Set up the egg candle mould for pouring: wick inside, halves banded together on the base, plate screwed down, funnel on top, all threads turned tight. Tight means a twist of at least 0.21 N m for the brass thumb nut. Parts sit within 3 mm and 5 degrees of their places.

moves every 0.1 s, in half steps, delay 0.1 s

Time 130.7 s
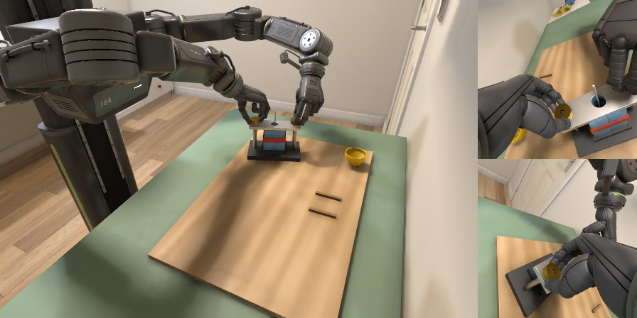C535 R508589429511599504593488534020t512523604i520555605m506554605r492536547l482535542e450523355 L537589426476597500499500600017t514476604i520444605m505448604r492464547l482465543e505541509

L489496496500556502500
hold
L490496500500518500500
hold
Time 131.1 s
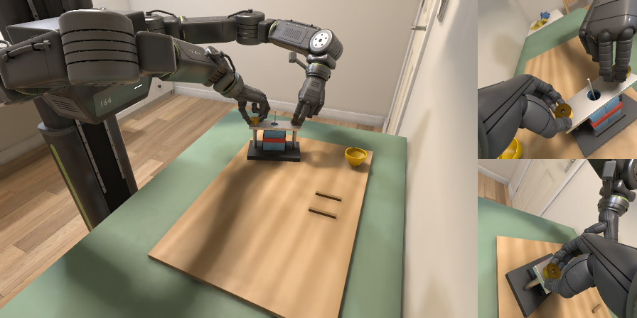C535 R508589429511599504593488534020t512522604i519555605m506554605r492536547l482535542e450523355 L537589426476597506524500597017t516476604i520444605m505448604r492464547l482465543e507543502

hold
Lt499462479i497524490m500512495
hold
L490496502502512502500
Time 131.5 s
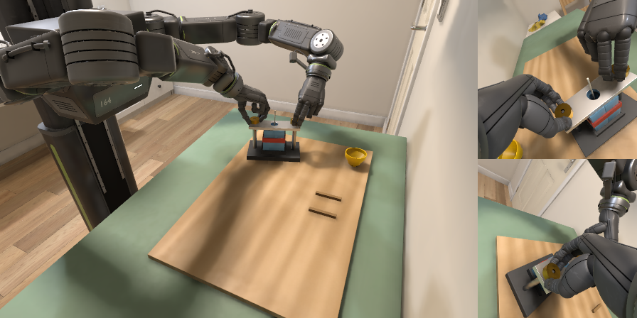C535 R508589429511599504593488534020t512522604i519555605m506554605r492536547l482535542e450523355 L537589426477597506526500597017t516476604i517444605m505448604r492464547l482465543e507543501

L490496500502528502500t498463479e508490461
Re500502500 L490496500502534502500e508484451
L490496500500528500500
L490496502t496463479
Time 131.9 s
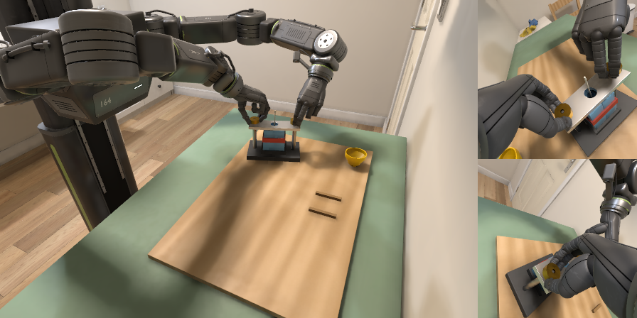C535 R508589429511599504593488534020t512522604i519555605m506554605r492536547l482535542e450523355 L537589426477597509537500593017t517476604i514444605m505449604r492464547l482465543e507542497

hold
hold
Lt494463479i503525489m500511495
Rt504520494i499491498m499492497 Lt496470487i503521493m500508497
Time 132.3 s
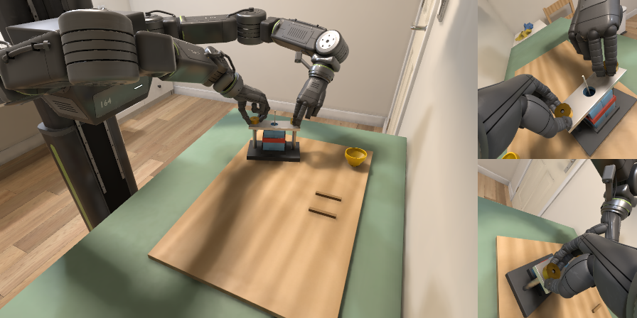C535 R508589429511599504593488534020t512522604i519555605m506554605r492536547l482535542e450523355 L537589426478597509540501591017t517476604i514444605m504449604r492464547l482465543e508541496

Rt501507498i500497499m500497499 Lt497489497i501507498m500503499
R498496500t500499500i500501500m500501500 L492496502t501500500i499500500m501500500
Rt500499500 Lt500501500i498499500m501499500e500492490
R496496501t500499500i499502500m500502500 Lt500502500i499499500m501498500
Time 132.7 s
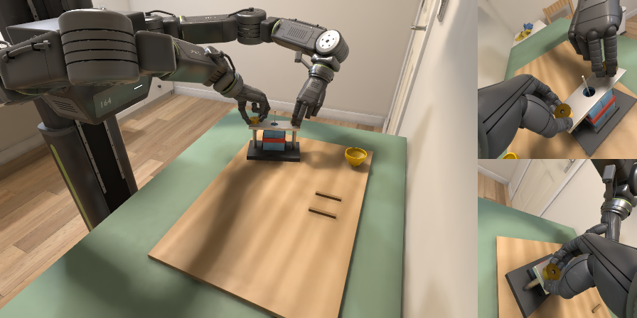C535 R508589430511599504593488534023t512520604i520556605m506555605r492536547l482535542e450523355 L537589426478597509541501591019t517477604i515442605m503448604r492464547l482465543e508541496

Rt500499500i500503500m500503500 Li499498500m501497500
Rt501496499i500506500m500506500r500499501l500499501 Lt499507499i499495499m501492500r500501501l500500501
Ri500504500l501498502 L492496502t497506500i502492500m501490501r500500503l501502502
Rt501498500m500504500r500498505l500499504 Lt497504500i502495500m502490501r500501503l500501504
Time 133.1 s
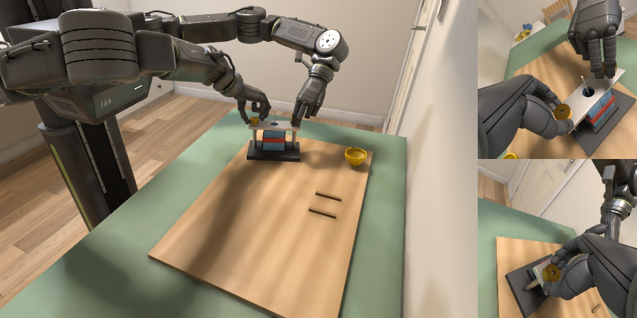C535 R508589430511599504593488534030t512517604i520561605m506559605r492535547l482535543e450523355 L537589426478597510541500591028t517481604i514438605m504443604r492464548l482465543e508540495

Rr500499504l500499503 Lt497501501i504499501m501496501r500501506
Rl500499505 Li502503500m501500500l500500502
Rt500501500r500500502 Li503504500r500501504l501501504
Rl501500503 L496498499502500500500m500501500
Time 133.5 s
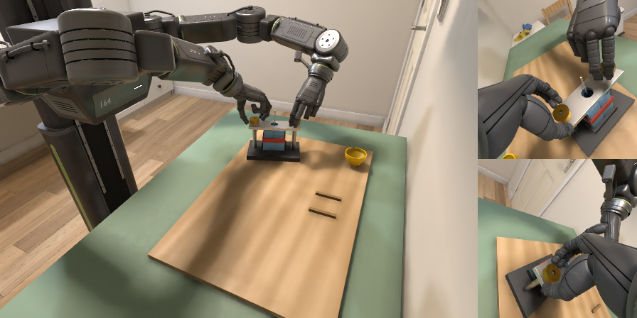C535 R508589430511599504593488534034t513516604i519562605m506562605r492534552l482533548e450523355 L536589426478597510541500591035t513484605i518436606m505437605r492466553l482467547e508540495

Rr500500502 L496496501t499500500l501501502
R498498498500494500500r500500502 L496496501502496500500r500500501l500500501
R498500498500470500500 L498498500500472500500e495488526
R497502497498442500500r500500502 L498500500500444500500
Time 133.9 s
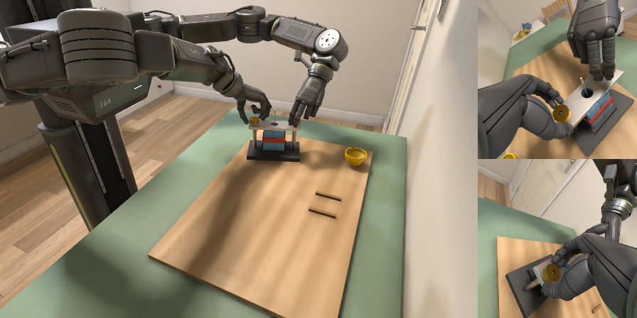C535 R508589430511599504593488535033t513516604i519562605m506562605r492534554l482533550e450523355 L536588426478597510540499591033t513484605i519438606m505438605r492466555l482468550e508540495

R495502497500424500500 L496500501500424500500
R498496498500418500500 L494500501500416498500
R500494498503438497500 L494500501500414498500
R502494500503464497500 L496498501500414498500
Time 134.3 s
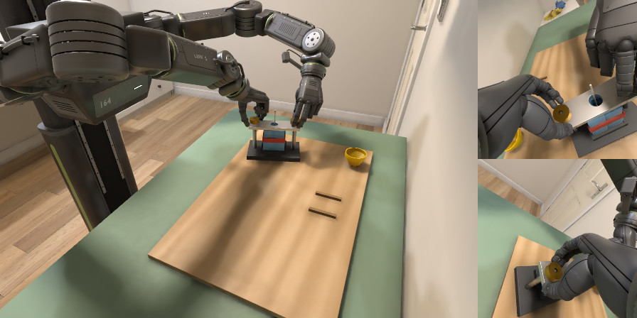C535 R508590430507600507572490569033t513516604i519562605m506562605r492534555l482533550e448521353 L536589426476597502501499600033t513484605i519438606m505438605r492466555l482468550e506537505

L496496499498434500500
L496496499498460500500
R496498499
hold
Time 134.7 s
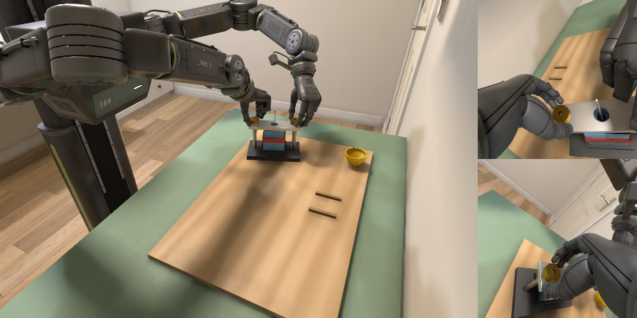C535 R508589430507599509564488576033t513516604i519562605m506562605r492534555l482533550e448522352 L536589426477597493467499594033t513484605i519438606m505438605r492466555l482468550e502533514

hold
hold
Rt500504500i501497500m499496500 Lt500494500i500505500m500504500
Rt500509500i501491500m499490500 Lm500505500
Rt500511500i500489500m500488500 Lt500494500i500506500m500505500
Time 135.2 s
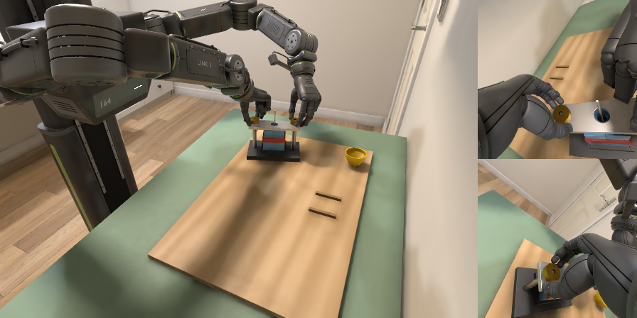C535 R508589430507599509564488576029t513518604i520560605m505560605r492534555l482533550e448522352 L536589426477597492466499594029t513481605i519440606m505440605r492466555l482468550e502533514

Rt500506500i500494500m500495500 Lt500494500i500506500m500505500
Rt501513496i498495498m500495497r500500499l500500499 L498500498t500500499m500505500
Rt503528488i498488495m499488493r500500497l500500498 Lt500491498i500504499m500503499
Rt505537480i497482492m499483490 Lt502476492i499511496m500509496r500500498l500499498
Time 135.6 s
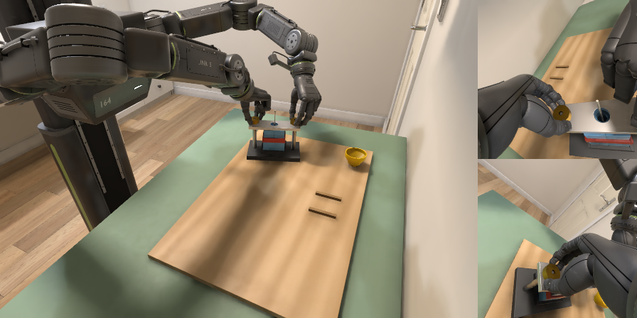C535 R508589430507599509564488576021t513523604i520556605m505556605r492534555l482533549e448522352 L536589426477597492466499594022t513479605i520445606m505444606r492466555l482468550e502533514

Rt504535481l500500498 Lt504465484i498516493m499514493l501500498
Rt504536480i496478491m500480490r500500498l501500498 Li498515494r500500497l501500498
Ri496478492r500500498 Lt503468486m499514494l501500498
Rm500480491r500500498l501500498 Lm500514494r500500498
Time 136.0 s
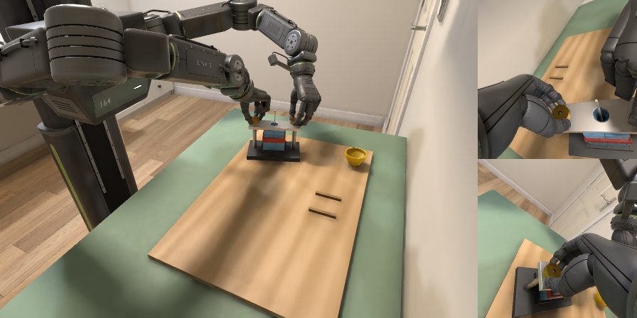C535 R508589429507599509564488576019t513525604i520556605m505555605r492534552l482533547e448522352 L536589426477597493466499594018t513476604i520446605m504445605r492466553l483467548e502533514

Lt503470487i497514495r500500498l500500498
R498500498500514498500t505537480m497479490r500500498l500500498e500498502 Lt502474489i498512496m501512495r500500498l500500498
R496500499500540500500t504535483i498481493m495480491r500500498e500496502 Lt502476491i498511497m501510496r500500498
R498500500500556498500t504530486i499484494m497483492r500500498 Lt501478492i498510497m500509497r500500498l500500498
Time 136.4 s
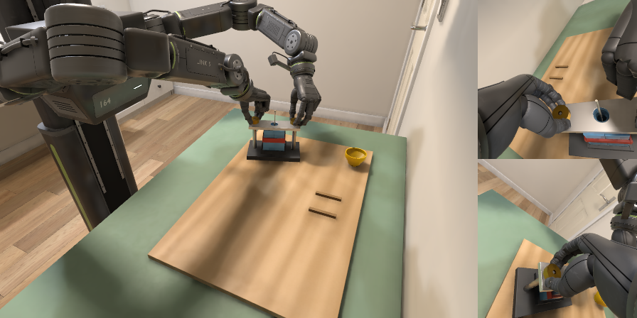C535 R508589430508599509566488574019t512524604i519556605m505556605r492534550l483533545e448522352 L536589426477597493466499594018t513477604i520446605m505445605r492466551l483467545e502533514

R500498500502548498500t506533484i499481493m502482492r500501498l500501499 L498498498t501479493i498510497r500500498l500499498
Rt509536481i497479492m503482491 Lt501480494m499509497
Rt509537480i496480492m500481490 Lt501481494i499510497r499499498
Rt510537480r499501499l500501499 Li499509497m500508497l500499499
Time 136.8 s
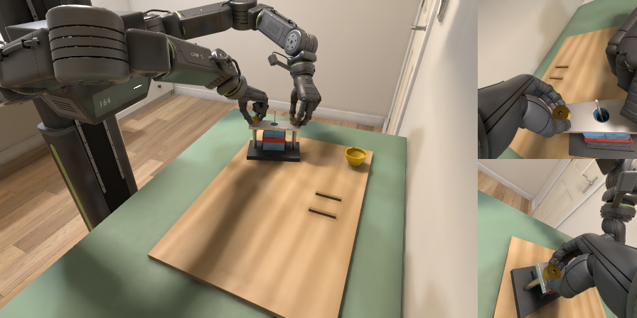C535 R508589430510599507582488556018t509525604i520555605m505555605r492534548l482534543e448522353 L536589426477597493466499594019t513477605i520446605m505445605r492466549l482466543e502533514

Ri497479491
R500498500500502500500m505486493 Lt501479493i498509497r500499499
R498498500500520500500
R498498500500546500500 Lt502478492i498510497m500509496r500499500
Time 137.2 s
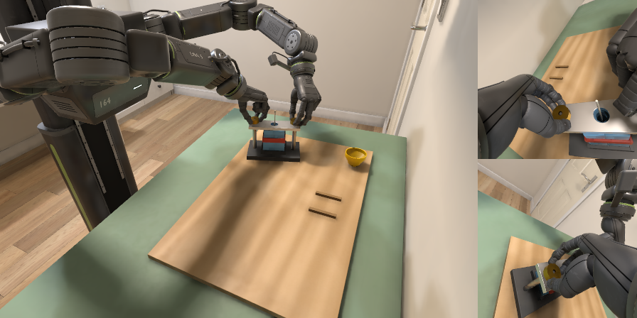C535 R508589430510599507583488555016t509525604i523555605m501552604r491535547l482535543e448522353 L536589426477597493466499594019t513477605i520446605m505445605r491465547l482465543e502533514

R497498503500550500500
R498498502502536498500t511537480i494479491m501483491r500501500 Lt502477492r500499500
Lt502476491i498511496m500510496
hold
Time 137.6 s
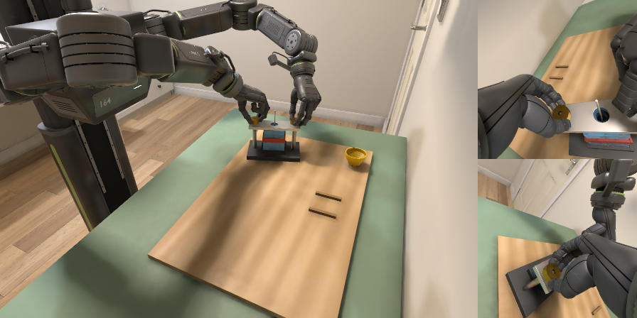C535 R508589429512599504593488535016t507525603i521554605m506553605r491535547l482535543e450524354 L536589426477597493466499594019t513477605i520446605m505445605r492464547l482465543e502533514

Rt514537479
hold
Rt510527489i499486495m497488494 Lt501483495i499508498m499507498
R495498503t502507499i500497499m499497499 Lt500496499i500502499m500502499
Rt500499500i500501500m500501500 Lt500501500i500499500m500499500
Rt500499500i499502500m501501500 Lt500501500i500499500m500499500
Rt501499500i499502500m501502500 Lt500501500i500498500m500498500
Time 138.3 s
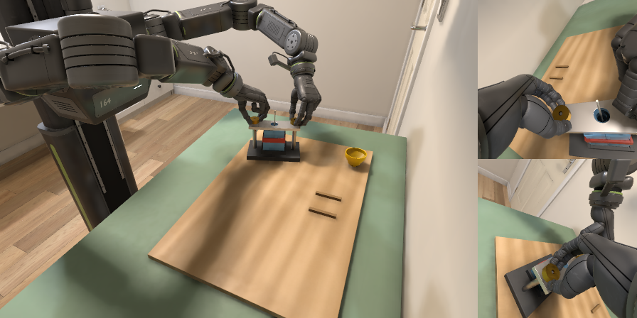C535 R508589430512599504593487534020t507523604i520556605m507555605r491536547l482535543e450524354 L536589426477597493466499594022t513479605i520445605m505444605r492464547l482465543e502533514

R496498501t501498500i499502500m501502500 Lt500502500i500497500m500497500
Rt502493500i500507500m501506500r500500501l500500501 Lt500506500i500494500m500494500r500500501l500500501
Rt505492500m499507499r500497503l501498502 Lt500505500m500496500r500500503l500501504
Rt504495500i501504500m498506500r500498505l500498504 Lt500503500r500501503
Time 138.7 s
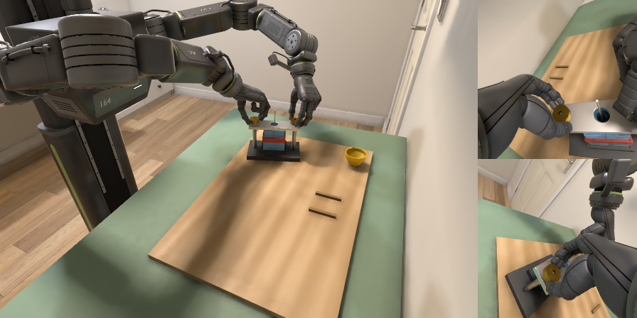C535 R508589430512599504593487534029t508518604i519561605m508559605r492536548l482535543e450524354 L536589426477597493466499594030t513483605i520440605m505439605r492464548l482465543e502533514

Rt503499500i501500500m498502500r500499503l500499503 Lr500502505
Ri500499500r500500502l500500502 Lt500499500r500502504l501502503
Rr500500502l500501503 Lr500500503l501501503
Rt501501500 L498496500r500500502
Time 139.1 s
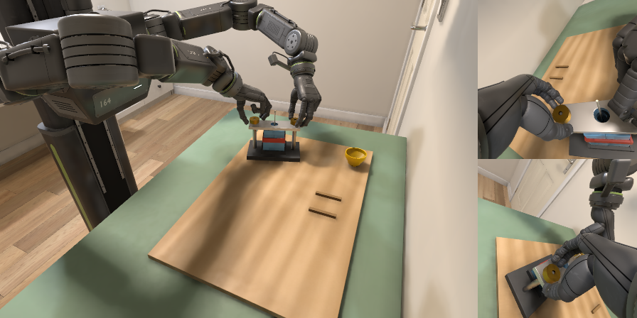C535 R508589430512599504593487534035t512515604i520562605m506563605r492534552l482533547e450524354 L536589426477597493466499594033t513484605i520438605m505438605r492466553l482467548e502533514

Rr500500502l500500501 Lr500500502
Rr500500502l500500501 L498496500500490500500l500500501
L496500501502464498500
Rr500500502 L494500501502436498500
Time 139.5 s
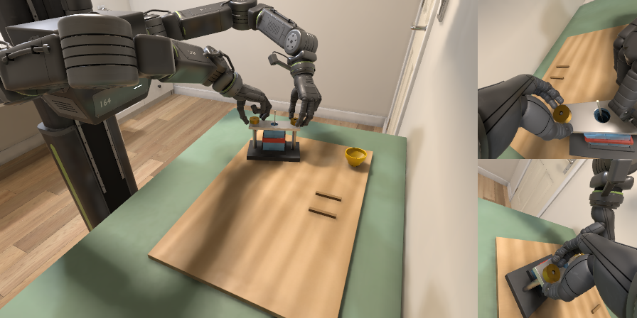C535 R508589430512599504593487534034t512516604i520562605m506563605r492534554l482534549e450524354 L536589426477597492464499593033t513484605i520438605m505438605r492466555l482468550e502533514

Rl501499501 L494498501500418498500
L494496501498420498500e490466508
L494496499498444498500
R498500498
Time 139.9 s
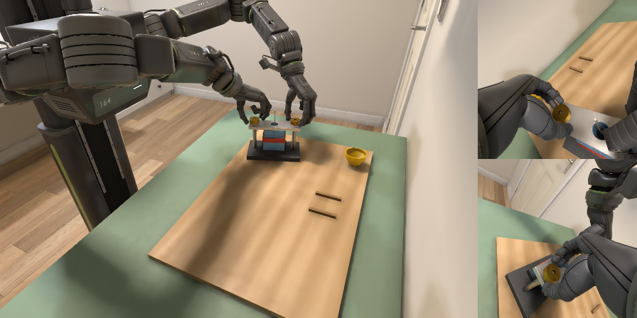C535 R508589430512599504593487534034t512516604i520562605m506563605r492533556l482533550e450524354 L536589426483597484429499571033t513484605i520438605m505438605r492466555l482468550e500526517

L500498498498488500500
hold
L498498498
hold
